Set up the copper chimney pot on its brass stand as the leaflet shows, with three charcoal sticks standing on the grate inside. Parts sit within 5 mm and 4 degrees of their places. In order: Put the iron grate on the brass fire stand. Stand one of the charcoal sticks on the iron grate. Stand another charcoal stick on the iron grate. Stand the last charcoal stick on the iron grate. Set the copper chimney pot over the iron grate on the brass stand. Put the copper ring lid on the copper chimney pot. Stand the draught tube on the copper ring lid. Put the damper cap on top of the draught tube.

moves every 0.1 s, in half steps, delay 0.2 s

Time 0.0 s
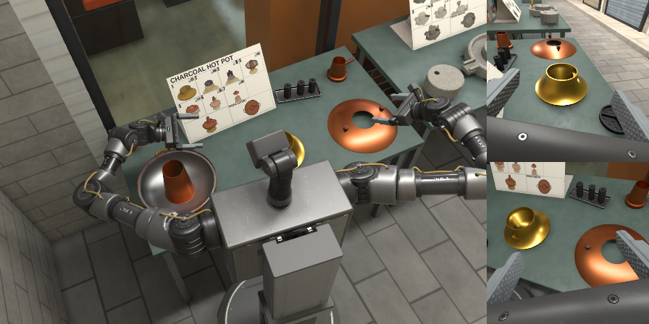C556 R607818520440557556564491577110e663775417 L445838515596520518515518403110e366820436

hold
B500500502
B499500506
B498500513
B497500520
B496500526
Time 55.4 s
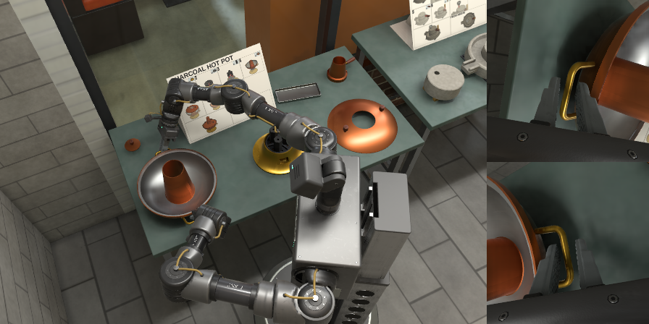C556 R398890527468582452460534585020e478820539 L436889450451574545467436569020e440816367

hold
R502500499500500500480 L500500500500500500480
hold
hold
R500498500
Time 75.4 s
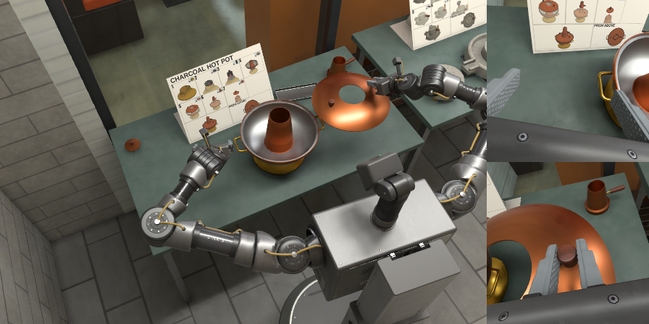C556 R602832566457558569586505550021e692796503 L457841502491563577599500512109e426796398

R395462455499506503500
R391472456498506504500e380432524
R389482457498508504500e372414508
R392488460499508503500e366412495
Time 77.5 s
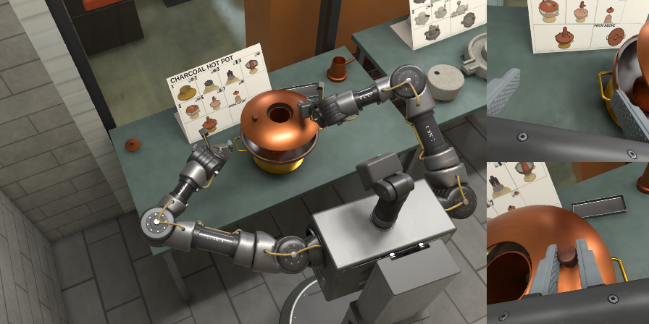C556 R541835543474559577595504530021e610763498 L457841502491563577599500511109e426796398

R501534497
R501544497
R501550497
R501552497
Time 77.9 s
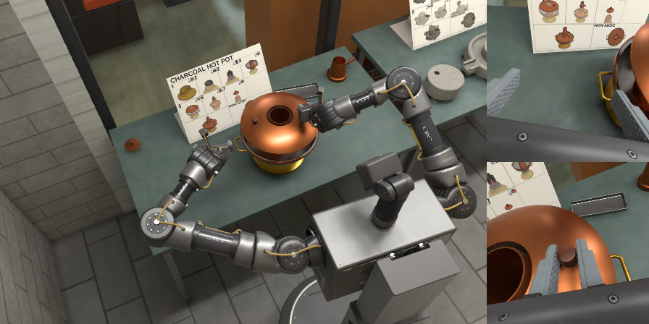C556 R541842543474558578596504529021e608767499 L457841502491563577599500511109e426796398

R499546498
R499538498
R501522497
R502512499
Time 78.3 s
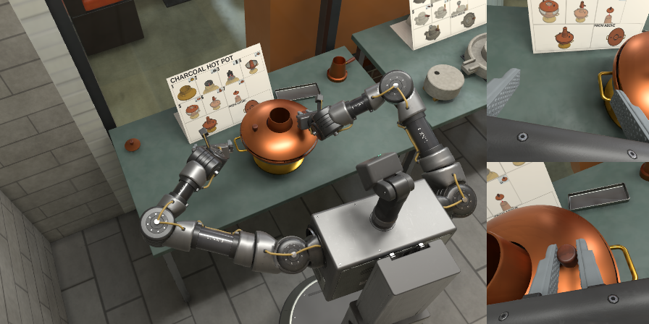C556 R541852543474558577596504529021e605774502 L457841502491563577599500511109e426796398

R502504499
R502504499500502500515
R499504498500500500513
hold
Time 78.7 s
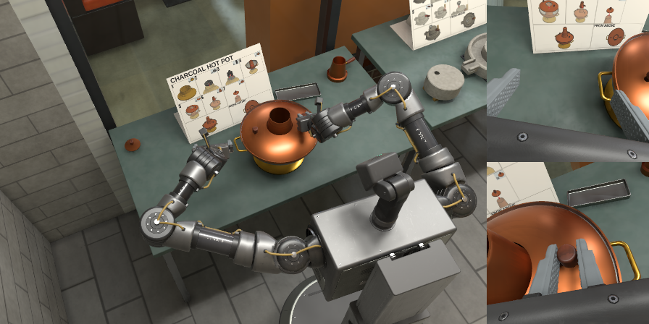C556 R541853543474558577596504529021e605775502 L457840502491563577599500511109e426796398

hold
hold
hold
hold
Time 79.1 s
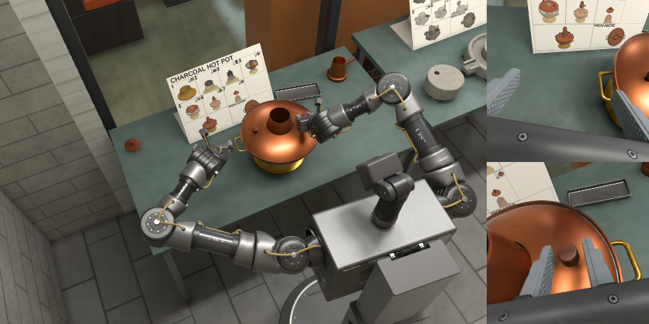C556 R541854543474558578596504529034e604775502 L457841502491563577599500511109e426796398

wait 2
R504484495
R507466488e503468486
R510452486
R516452492501498497540
R536460515501492497540
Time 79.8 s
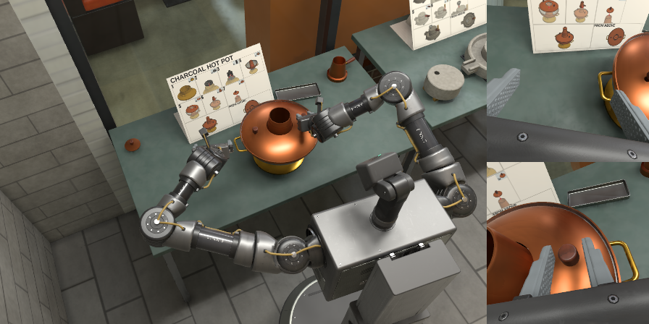C556 R541850541474558577596504529034e605770500 L457841502491563577599500511109e426796398

R554472539499488498540
R570484557498486497540
R575488566500484496540
R572492565501484497528e628514525
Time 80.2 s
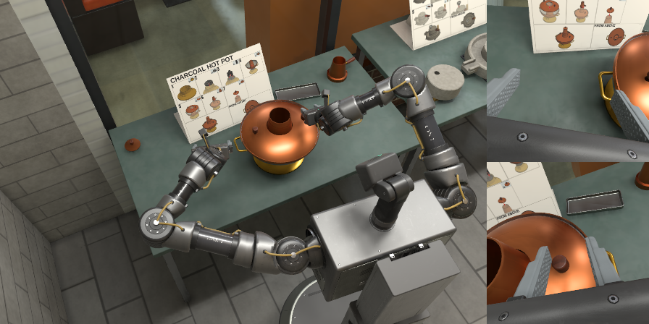C556 R547843544472558576594503533050e616767503 L456841501491563577599500511109e426796398

R569494563501484497500e621518518
R556496550501486497500 L500500500
R540496536501490497500
R519500519500494500500
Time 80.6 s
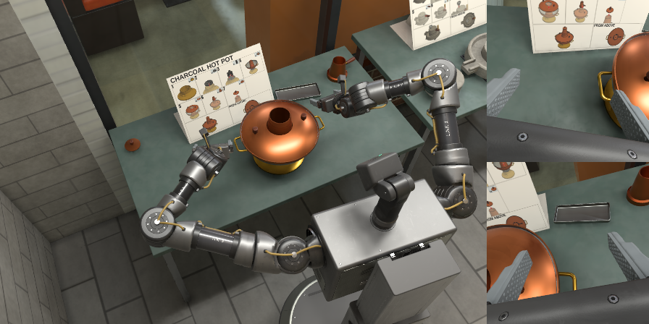C556 R562841557465559573590500543092e640769508 L457841501491563577599500511109e426796398

hold
R500498500
hold
hold
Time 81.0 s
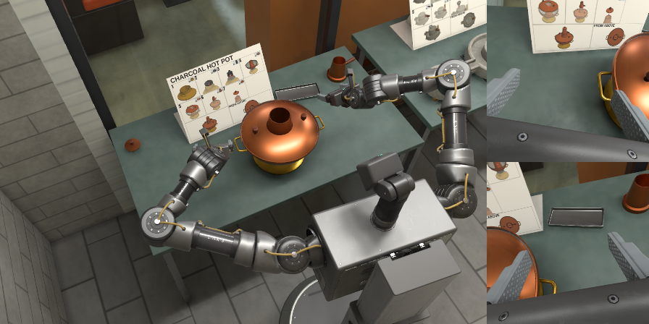C556 R567841562462559571588500547092e650772509 L457841502491563577599500511109e426796398

hold
hold
R500500500
hold
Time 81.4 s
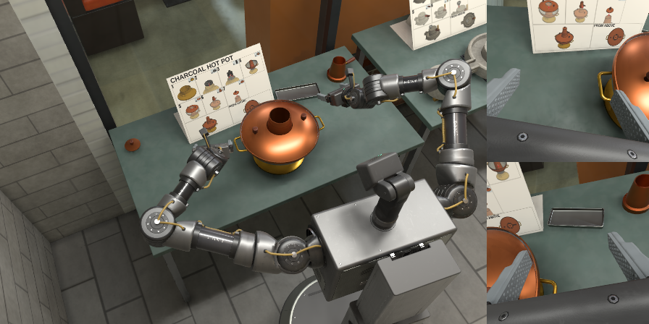C556 R567841562462559571588500547092e650771509 L457841502491563577599500511109e426796398

hold
B503500500
B514500500
B528500499
B541500499
B552500499
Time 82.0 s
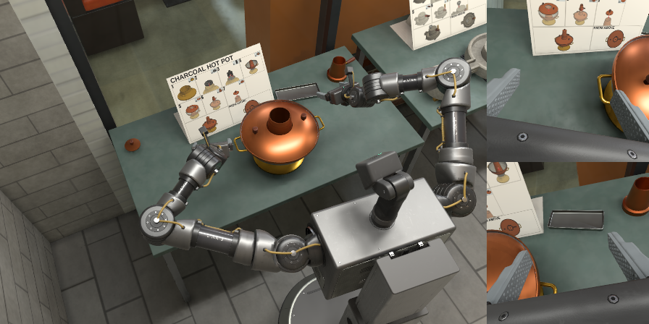C556 R566840564462559571588500547092e649772511 L456840504491562578599500511109e426796401

B558500499
B560500498
B555500498
B548500499
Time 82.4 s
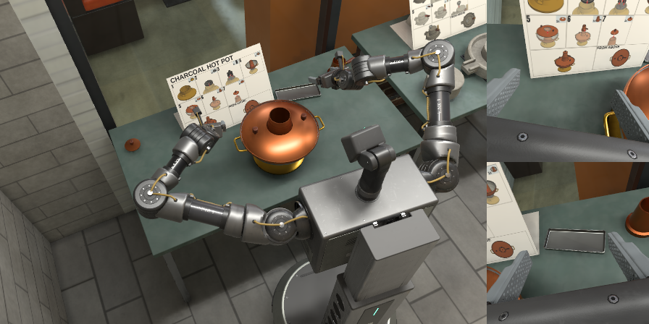C556 R559841590462559571588500547092e641772537 L448841531492563577599500511109e417796427

B538500499
B524500499
B510500500
hold
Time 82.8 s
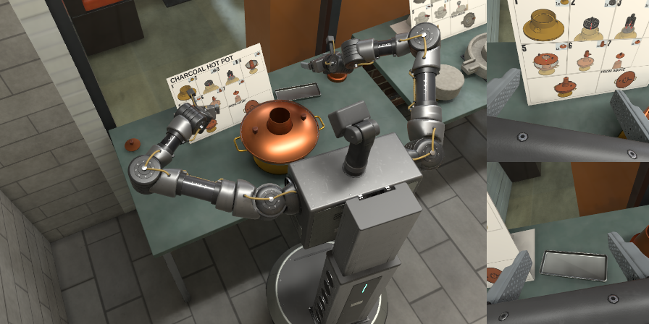C556 R554842607463560571589500546092e637772552 L443841548492563577599500511109e412796443

hold
hold
hold
hold
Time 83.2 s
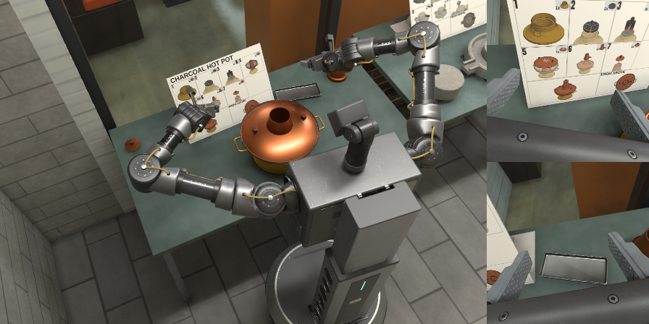C556 R554840606462559571588500547092e636771553 L443840546492563577599500511109e412796444

hold
hold
hold
hold
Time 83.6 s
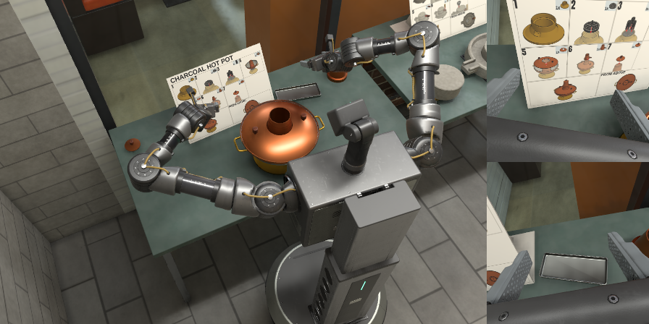C556 R554841606462559571588500547092e636772553 L443841547492563577599500511109e412796444

R515512509500496500500
R533526519500490500500
R558544534500486500500
R571556545500482500500
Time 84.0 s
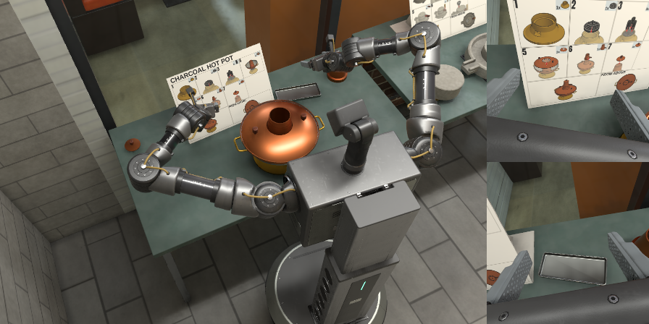C556 R556843608461559570587500549092e641774553 L443841547492563577599500511109e412796444

R577560550500478500500
R580560551500476500500e603582491
R582556550501476502500
R583558549501478502500
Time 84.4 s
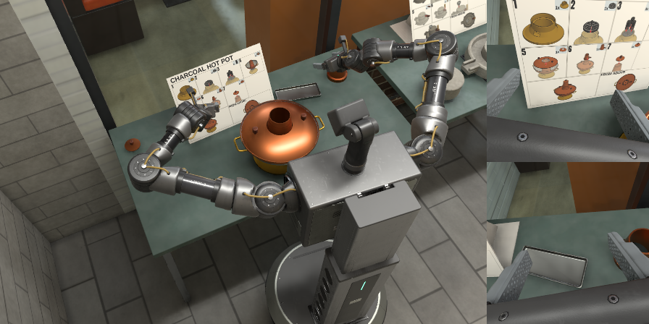C556 R571854617452560564579500561092e660788553 L443841547492563577599500511109e412796444

R582556550501478502500
R580556551501478502500
R578556552501478502500e529562493
R571558552501478502500
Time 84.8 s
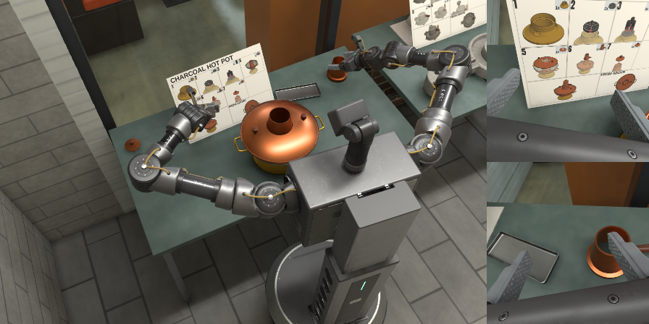C556 R588866627442559556569500572092e672800550 L443840547492563577599500511109e412796444

R551552543501482502500
R526540533500488500500
R506522517500494500500
hold
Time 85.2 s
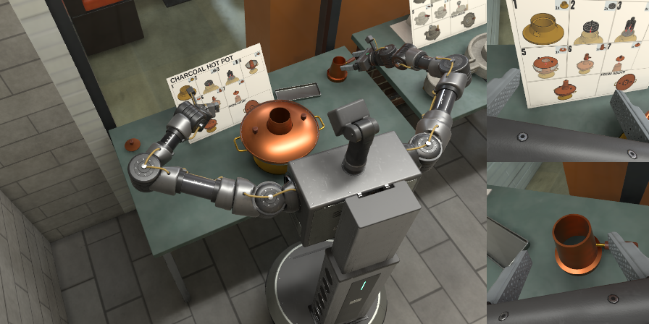C556 R598876636435558548559500581092e672810551 L443840547492563577599500511109e412796444

hold
R502498499
hold
R492508505
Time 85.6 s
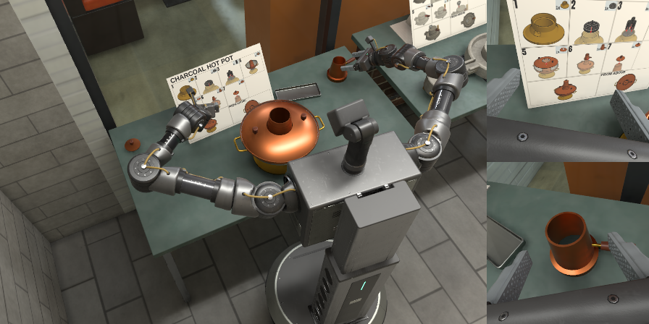C556 R598877637434558547558500581092e671811552 L443840547492563577599500511109e412796444

R478522514
R466538524
R456548531
R456548531
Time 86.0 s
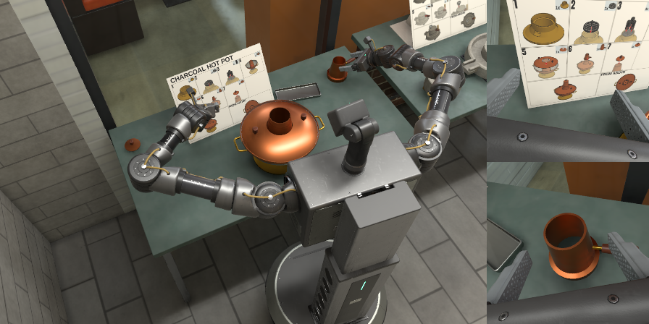C556 R595881640434558547558500581092e666814554 L443840547492563577599500511109e412796444

R458544527
R471532521
R481520515
R493510507
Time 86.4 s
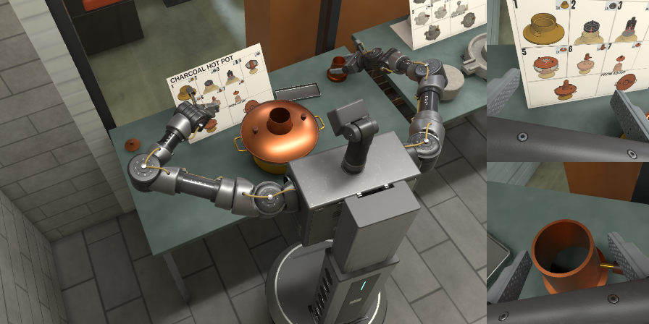C556 R587890645434558547558500581092e655822558 L443841547492563577599500511109e412796444

hold
hold
hold
R500498500500502500460
R500498500500502500460
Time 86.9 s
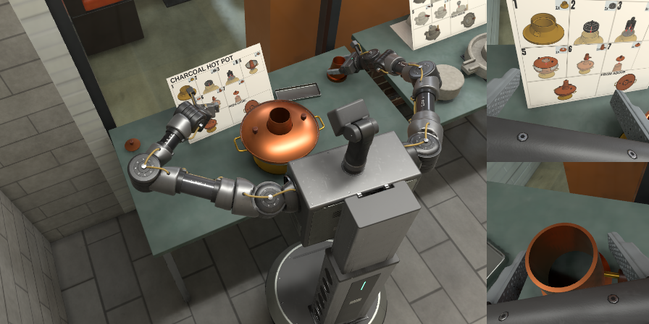C556 R586891646434558548559500581092e653823558 L443841547492563577599500511109e412796444

R500500500500500500460
R502500499500500500460
R500500500500500500460
R500500500500500500490
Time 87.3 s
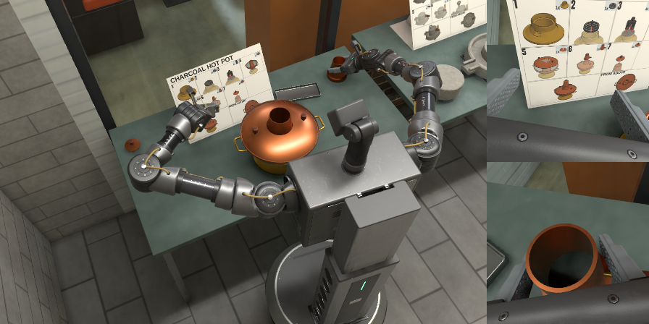C556 R586891646434558548559500581068e653823558 L443841547492563577599500511109e412796444

R500492500500500500490
R500480500500500500490
R500462500
R499448498
